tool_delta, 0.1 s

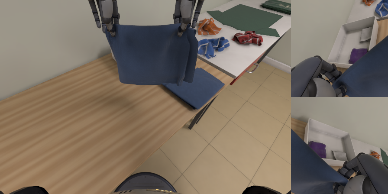R 104 188 386, 1 100 0, -15 0 99, 3, tips 17 44 121, 21 62 125, 4 62 125, -13 58 122, -27 58 109. L -98 187 385, -1 100 0, -12 0 -99, 4, tips 18 -44 122, 22 -64 126, 4 -62 125, -13 -57 122, -27 -59 109. Base. Head 0 53. Camera 1390, 0 80 61, 100 0 0

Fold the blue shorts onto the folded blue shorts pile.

R500500499500500500497t502520490i500483494m500493497r500499500l500501500 L500500500500500500496t500479489i498518494m500507497r500500500l500500500 B500500500 E500501
